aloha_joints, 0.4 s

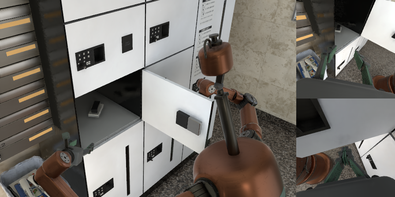R joints 74 81 -18 119 -63 76 -28, 550 -119 862, 14 66 -73, 99 -9 11, 0. L joints 51 82 24 71 -62 95 -50, 677 459 997, 52 -73 -44, -84 -54 -9, 70. Torso joints 57. Camera -218 990 1896, 57 -62 -54, -72 -69 2
[0.897, 1.432, 0.418, 1.235, -1.076, 1.651, -0.868, 0.51, 1.295, 1.412, -0.309, 2.069, -1.098, 1.325, -0.489, 0.00, 0.057]

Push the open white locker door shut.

[0.898, 1.432, 0.416, 1.234, -1.076, 1.652, -0.869, 0.51, 1.445, 1.313, -0.428, 2.086, -1.187, 1.314, -0.349, 0.00, 0.057]
